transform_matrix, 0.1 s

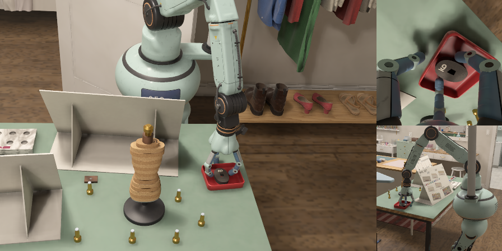R 436 168 21, 1 0 -100, 99 10 1, 59, tips 0 -36 147, 33 20 147, -33 19 147. Base. Camera 1527 -155 991, -80 15 -58, 12 99 9
matrix: -0.100 0.995 0.008 0.436 0.995 0.100 0.002 0.168 0.002 0.008 -1.000 0.021; gripper: 0.059; thumb: 0.000 -0.036 0.147; index: 0.033 0.020 0.147; middle: -0.033 0.019 0.147
base: 0.000 0.000 0.000

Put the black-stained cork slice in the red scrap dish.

matrix: -0.101 0.995 0.007 0.436 0.995 0.101 0.002 0.168 0.001 0.007 -1.000 0.021; gripper: 0.057; index: 0.032 0.018 0.147; middle: -0.031 0.018 0.147
